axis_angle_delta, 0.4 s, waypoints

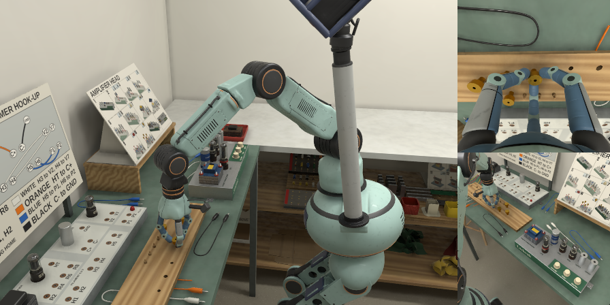R 373 427 907, 0 0 -100, 41 91 0, 21, tips 0 -16 147, 16 10 147, -17 10 147. Base. Camera -87 1375 1668, 27 -86 -42, -96 -29 -1

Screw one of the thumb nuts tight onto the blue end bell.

position: 0.0 -0.1 3.5; gripper: 0.4; thumb: 0.0 1.0 -0.5; index: -1.1 -0.7 -0.6; middle: 1.2 -0.7 -0.6
base: 0.0 0.0 0.0
